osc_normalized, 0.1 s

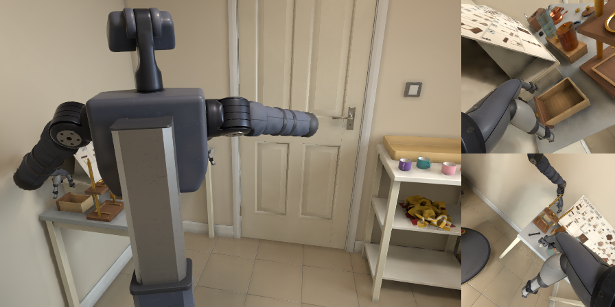R 360 -111 1047, 0 0 -100, 18 98 0, 96, tips 15 -12 123, 21 106 124, 4 106 125, -13 107 122, -28 104 102. L 572 531 859, 0 0 -100, -94 33 0, 96, tips 15 9 124, 23 -103 125, 6 -103 125, -10 -40 66, -21 -39 59. Base. Camera -826 -133 1541, 93 -8 -36, -10 -99 -3

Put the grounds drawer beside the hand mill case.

[0.000, 0.000, 0.000, 0.000, 0.000, 0.000, -1.00, 0.000, 0.000, 0.000, 0.000, 0.000, 0.000, 0.000, 0.000, 0.000, 0.000, 0.000, 0.000, 0.000, 0.000, 0.000, 0.017, -0.007, -0.026, 0.000, 0.000, 0.000, -1.00, 0.000, 0.000, 0.000, 0.000, 0.000, 0.000, 0.000, 0.000, 0.000, 0.000, 0.000, 0.000, 0.000, 0.000, 0.000, 0.000, 0.000, 0.000]
